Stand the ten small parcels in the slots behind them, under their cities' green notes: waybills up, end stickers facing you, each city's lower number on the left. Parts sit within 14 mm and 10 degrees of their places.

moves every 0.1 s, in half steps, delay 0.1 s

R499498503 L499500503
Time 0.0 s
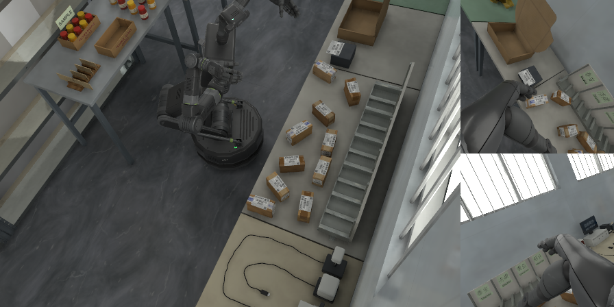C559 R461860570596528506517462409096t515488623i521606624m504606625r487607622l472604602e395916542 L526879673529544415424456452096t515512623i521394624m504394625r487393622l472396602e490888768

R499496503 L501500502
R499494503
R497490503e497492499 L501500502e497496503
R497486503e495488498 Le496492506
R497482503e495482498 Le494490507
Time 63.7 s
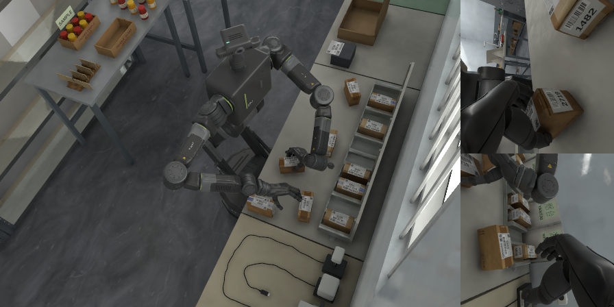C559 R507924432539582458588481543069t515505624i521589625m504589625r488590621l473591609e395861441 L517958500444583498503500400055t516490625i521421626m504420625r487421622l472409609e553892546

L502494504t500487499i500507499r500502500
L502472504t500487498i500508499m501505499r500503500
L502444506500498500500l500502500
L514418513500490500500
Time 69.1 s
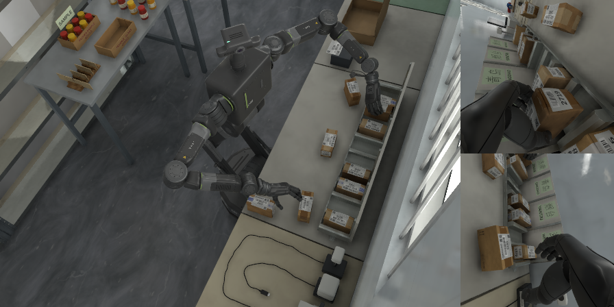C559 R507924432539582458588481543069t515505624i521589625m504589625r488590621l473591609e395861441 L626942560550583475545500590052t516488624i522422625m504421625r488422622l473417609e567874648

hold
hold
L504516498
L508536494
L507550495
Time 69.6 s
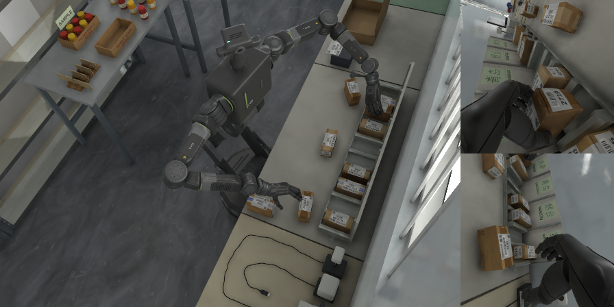C559 R507924433539582458588481543069t515505624i521589625m504589625r488590621l473591609e395861441 L626944560550583475545500589052t516488624i522422625m504421625r488422622l473417609e568876646

L503550497t499490499i500505500m499503499l500501500
L500542500t500497500i500502500m500501500r500501500
L497528499t500501500i500499500m500499500r500499500l500499500
L498514501t500501500i500499500m501499500r500498500l500498500
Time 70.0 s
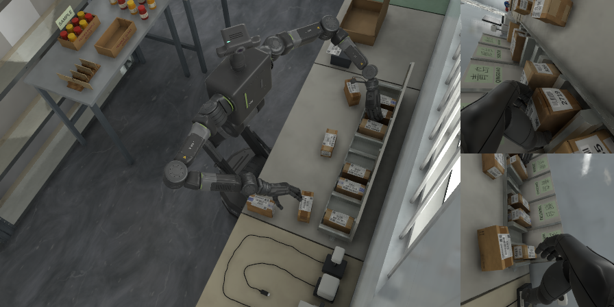C559 R507924432539582458588481543069t515505624i521589625m504589625r488590621l473591609e395861441 L627954559550583475545500590053t516489625i522421625m504421625r488421622l473417609e569881643

Lt500501500i500498500m500498500r500497500l500497500
Lt500502500i500498500m500497500r500497500l500497500
Lt500505500i500493500m500493500r500493500l500494500
Lt500506500m500492500l500496500
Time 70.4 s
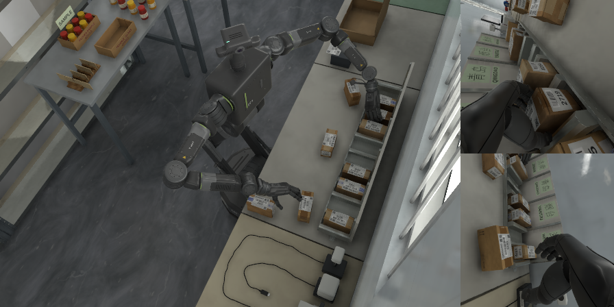C559 R507924432539582458588481543069t515505624i521589625m504589625r488590621l473591609e395861441 L627955559550583475545500590057t516491624i522419625m504419625r488418622l473413609e569881643

L499496503t500505500m500492500r500495500
L497476503t500503500i499499500
L491450504t499500500m500496500
L481424511502502499500t500498500
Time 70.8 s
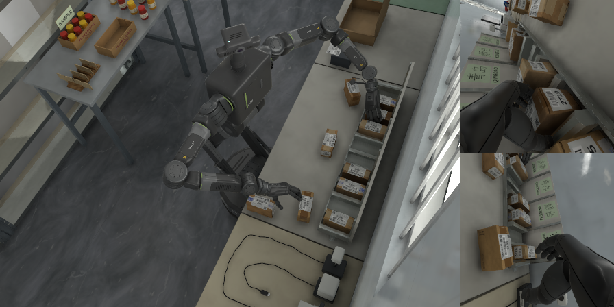C559 R507924433539582458588481543069t515505624i521589625m504589625r488590621l473591609e395861441 L627952559550583475545500589070t515497624i521413625m504410625r488412622l472410609e569879645

L469414520503504501500t500497500m500502500
L464430542502516504500m500503500
L463456560502528506500t500501500i500498500m500502500r500499500l500499500
L468476566502536506500t500501500
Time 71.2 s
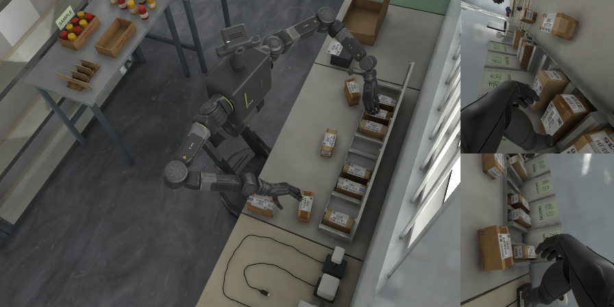C559 R507924432539582458588481543069t515505624i521589625m504589625r488590621l473591609e395861441 L620938565547584473551499586067t515494624i521413625m504411625r488412622l472410609e563872654

L474488566502538506500r500499500
L478496564502538506500
L479500563502540504500
L481502563501540502500
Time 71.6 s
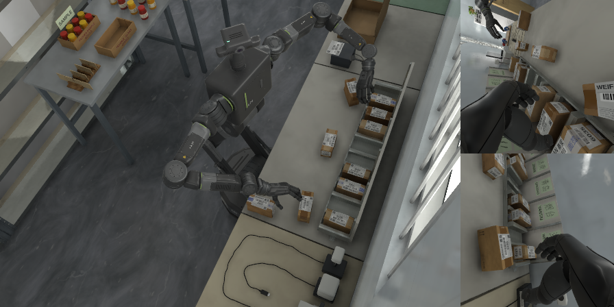C559 R507924433539582458588481543069t515505624i521589625m504589625r488590621l473591609e395861441 L614935579535586463572500569069t515495624i521411625m504411625r488411622l473410609e560870657

L479502563498538501500
L479502562498538501500
L479502562496538500500
L480502561495538498500
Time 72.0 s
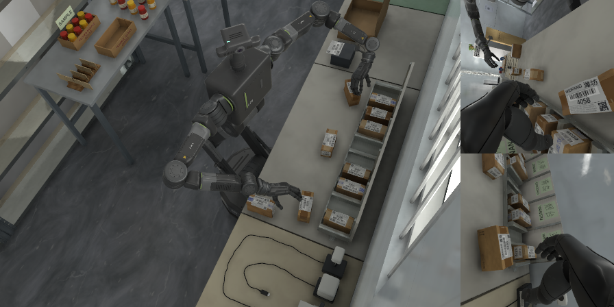C559 R507924433539582458588481543069t515505624i521589625m504589625r488590621l473591609e395861441 L610936591524585453589501546069t515495624i521411625m504411625r488411622l473410609e559870658

L480506561495536498500
L480512561495536498500
L481518556494534496500
L485526541494526496500
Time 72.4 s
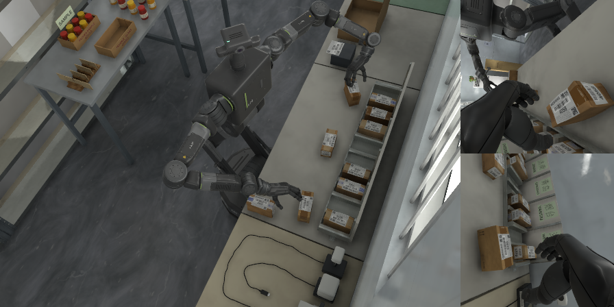C559 R507924433539582458588481543069t515505624i521589625m504589625r488590621l473591609e395861441 L605938604512582444598501522069t515495624i521411625m504411625r488411622l473410609e559871659

L492530527497516497500
L497522512
L499508503500502500500
hold
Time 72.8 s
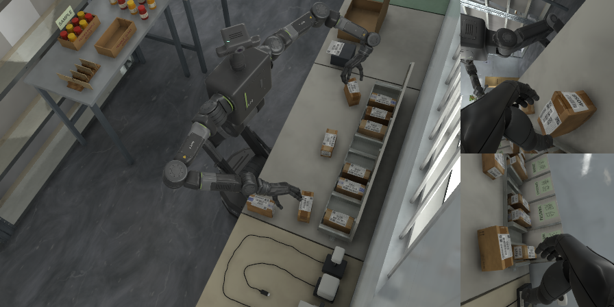C559 R507924433539582458588481543069t515505624i521589625m504589625r488590621l473591609e395861441 L603943609507581441599500512069t515495624i521411625m504411625r488411622l473410609e559872658

hold
L499498498
hold
hold
L499498498
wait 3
L502514488
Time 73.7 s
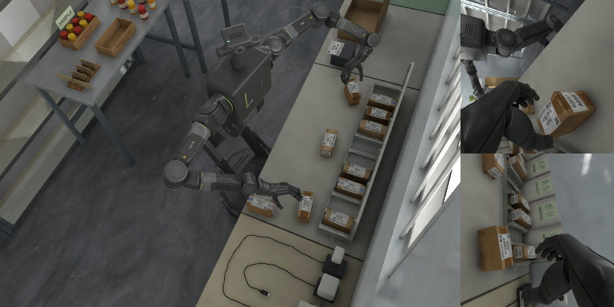C559 R507924433539582458588481543069t515505624i521589625m504589625r488590621l473591609e395861441 L603943609507581441599500512069t515495624i521411625m504411625r488411622l473410609e559872658

L503530481500502500500
L502542480
L502546484t500498500i500503500m500503500r500503500l500502500
L500542489t500495500i500505500m500505500r500505500l500504500
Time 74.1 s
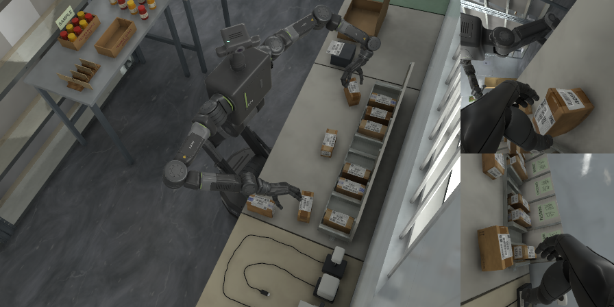C559 R507924433539582458588481543069t515505624i521589625m504589625r488590621l473591609e395861441 L604951605506581441599500511068t515495624i521412625m504412625r488412622l473411609e562876654

L498534496i500505500m500505500r500505500l500503500e513508484
L498518501t500496500i500505500m500505500r500505500l499500499e506502493
L500504500t500496500i500505500m500505500r500505500l499497498e505498496
Lt500496500i500505500m500505500r500505500e502500499
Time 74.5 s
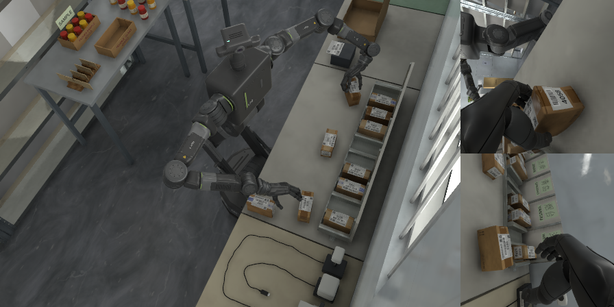C559 R507924433539582458588481543069t515505624i521589625m504589625r488590621l473591609e395861441 L604956605506581441599500511057t515490624i521417625m504418625r488417622l474418611e564877652

Lt500496500i500505500m500505500r500505500l499492498
L499500498t500498500i500501500m499500500r500505500
Lt500492500i500502500m500500499r500501500
Lt500487499i500504500m500501500r500501500
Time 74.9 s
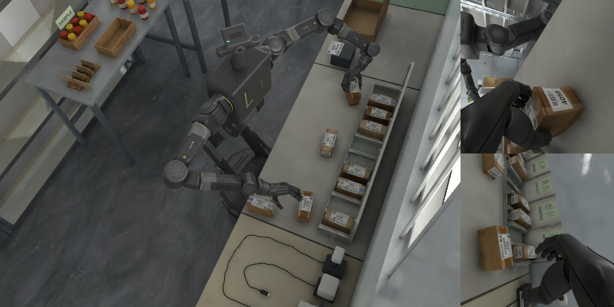C559 R507924433539582458588481543069t515505624i521589625m504589625r488590621l473591609e395861441 L604956605507581441599500511054t515490625i521420625m504420625r488422622l473411609e564877652

L500498500t500486498i500505499m500503499
Lt500486498i500508499m500505499
L500494500m500506499
L499472498
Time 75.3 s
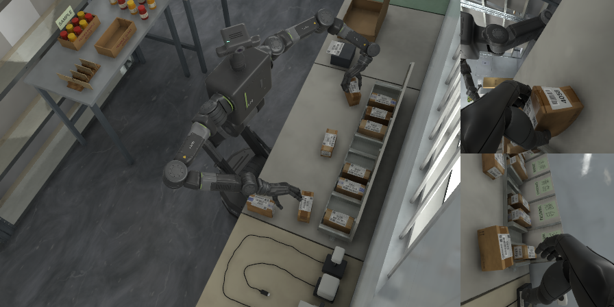C559 R507924433539582458588481543069t515505624i521589625m504589625r488590621l473591609e395861441 L604955605507581441599500511052t516487624i521420625m504420625r488420622l472410609e564877652

L498442496
L495412485500498500500
L492394471500494500500
L485398445500490500500
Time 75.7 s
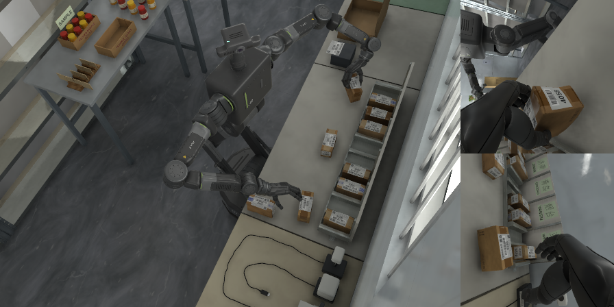C559 R507924433539582458588481543069t515505624i521589625m504589625r488590621l473591609e395861441 L603940602508581442599500513051t516487624i521420625m504420625r488420622l472410609e560871658

L479412426498488501500
L475434406498484501500
L472454395500482500500
L471472386500480500500
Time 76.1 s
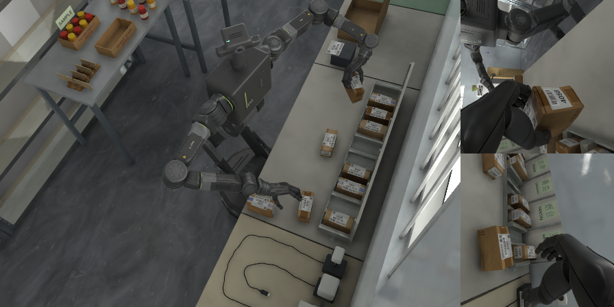C559 R507924433539582458588481543069t515505624i521589625m504589625r488590621l473591609e395861441 L598926584514581443597499524051t516487624i521420625m504420625r488421622l472410609e558868660

L470484385498480501500
L469492383498480501500
L469496383498480501500
L470498385498478501500
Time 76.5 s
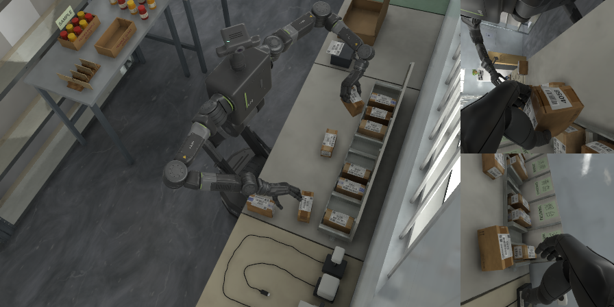C559 R507924433539582458588481543069t515505624i521589625m504589625r488590621l473591609e395861441 L593924561522581446593500537051t516487624i521420625m504421625r488421622l472410609e563870654

L469500383498478501500e536510452
L469498383500480500500
L470498385499480498500
L469498383499480498500
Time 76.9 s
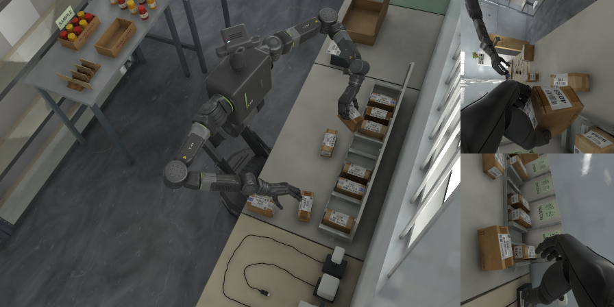C559 R507924432539582458588481543069t515505624i521589625m504589625r488590621l473591609e395861441 L586924537530581449586500551051t516487624i521420625m504421625r488421622l472410609e571872643

L470500385498478501500
L469498383498478501500
L470500385499480498500
L472498384499480498500
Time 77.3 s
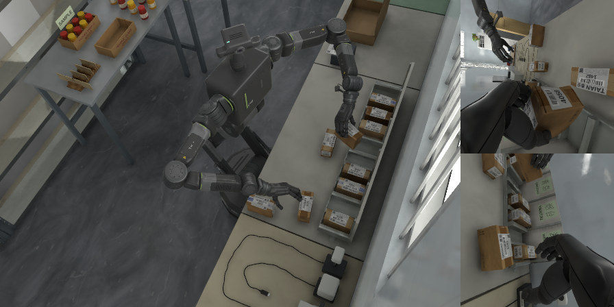C559 R507924432539582458588481543069t515505624i521589625m504589625r488590621l473591609e395861441 L580924513537581454578500563051t516487624i521420625m504421625r488421622l472410609e578873624

L472498384499480498500e522486386
L469498383500478500500e515484378
L470498385500478500500
L470500385499478498500t498487499m500504500r500503499
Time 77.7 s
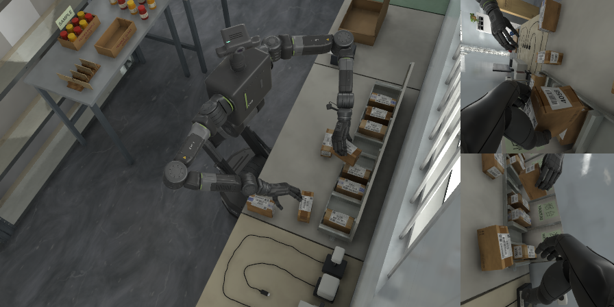C559 R507924432539582458588481543069t515505624i521589625m504589625r488590621l473591609e395861441 L574924489543581461567500574051t516487624i521420625m504421625r488421622l472410609e581871600

L472498384499478498500
L472500386499480498500
L474504385499480498500e462538381
L478510388499480498500e448556385
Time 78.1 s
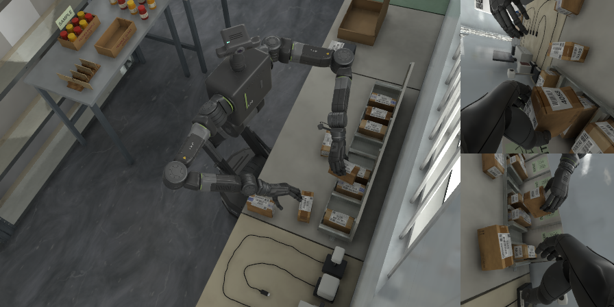C559 R507924432539582458588481543069t515505624i521589625m504589625r488590621l473591609e395861441 L568924465549581467556500583052t515488625i521421625m504421626r487421621l472410609e576875575

L480522393499480498500
L490540406499482498500
L499556422499486498500
L510562452499492498500
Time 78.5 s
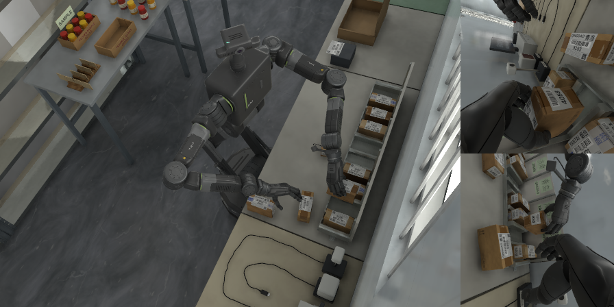C559 R507924432539582458588481543069t515505624i521589625m504589625r488590621l473591609e395861441 L565931445552581473545500589052t515488625i521421625m504421626r487421621l472410609e564884555

L513556479
L512536497
hold
L502500504
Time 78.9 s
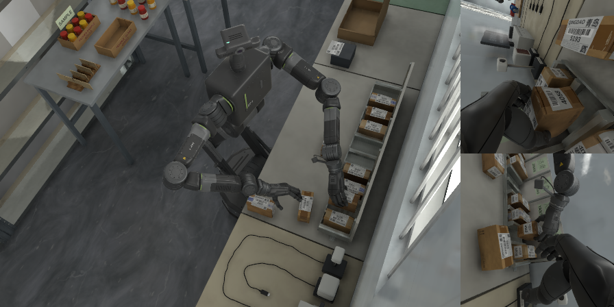C559 R507924432539582458588481543069t515505624i521589625m504589625r488590621l473591609e395861441 L567939441553581474544500590052t515488625i521421625m504421626r487421621l472410609e560888552

hold
hold
hold
L500496504
L501494506
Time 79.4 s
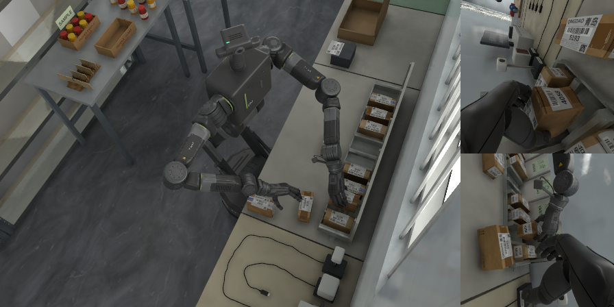C559 R507924432539582458588481543069t515505624i521589625m504589625r488590621l473591609e395861441 L567939441553581474544500590052t515488625i521421625m504421626r487421621l472410609e560888552

L501494508t500486498m500504499r501502500
hold
hold
hold
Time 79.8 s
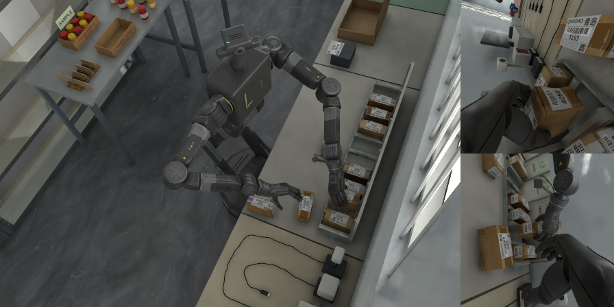C559 R507924432539582458588481543069t515505624i521589625m504589625r488590621l473591609e395861441 L568939442553581474544500590051t515487624i521421625m504421625r488421622l472410609e560888553

L506516498500502500500
L511536495500504500500
L507550497
L503550501500502500500t500490499i500505499m500503499r500502500
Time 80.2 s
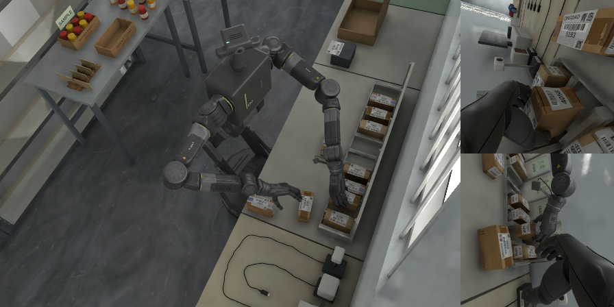C559 R507924432539582458588481543069t515505624i521589625m504589625r488590621l473591609e395861441 L569944441553581473546500589051t515487624i521421625m504421625r488421622l472410609e558891551

L499542503t500497500i500502500m500501500r500501500e485514491
L499528503t500501500i500499500m500499500r500499500
L501512502i500499500m500499500r500498500l500499499
Lt499501500i500498500m500498500r500497500l500498499
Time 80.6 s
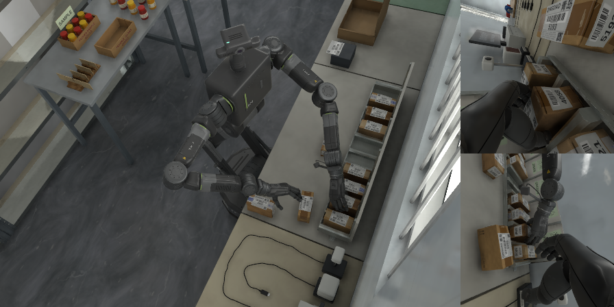C559 R507924432539582458588481543069t515505624i521589625m504589625r488590621l473591609e395861441 L569953441552581473546500589055t516489624i521419625m504419625r488420622l473410609e556893550

Lt500502500i500498500m500497500r500497500l500496499
L500498504t500505500i500494500m500494500r500494500l499493498
Lr500494500
L500494504t500503500m500496500l500498499
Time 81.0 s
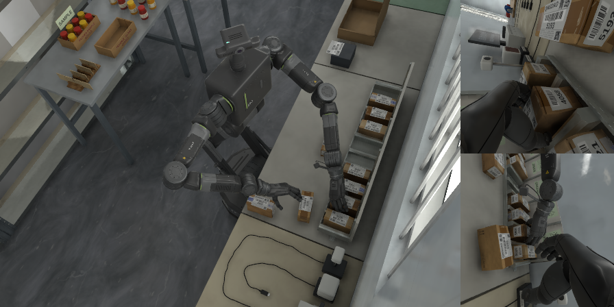C559 R507924432539582458588481543069t515505624i521589625m504589625r488590621l473591609e395861441 L569953441552581473546500589062t515492624i521415625m504415625r488415622l472406608e556894550

L496474506l500501500
L492448508m500498500
L479426518503502501500m500499500l500501500
L469422529504504500500l499500500
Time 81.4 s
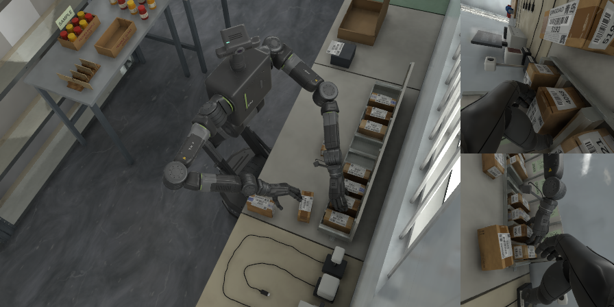C559 R507924432539582458588481543069t515505624i521589625m504589625r488590621l473591609e395861441 L568946442552581473546500589067t515494624i521413625m504412625r488412622l473410609e559890553

L472438547513512501500t500499500m500501500
L481464563523520503500t500501500i500498500m500499500r499499500l499497499e534460529
L493484569530524504500e528462525
L498492566531526506500
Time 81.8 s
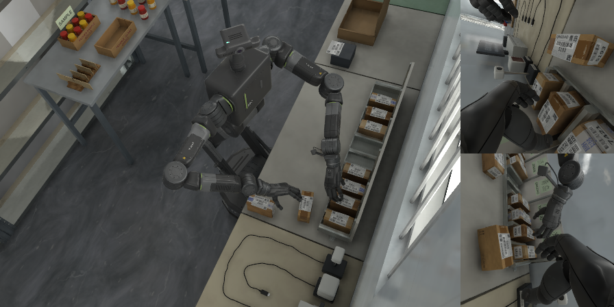C559 R507924432539582458588481543069t515505624i521589625m504589625r488590621l473591609e395861441 L563936452549584477555491583067t515494624i521412625m504412625r488412622l473412609e567883559

L500496565529526507500r500499500
L500498565529526507500
L502498565527528508500
L502498565527528508500
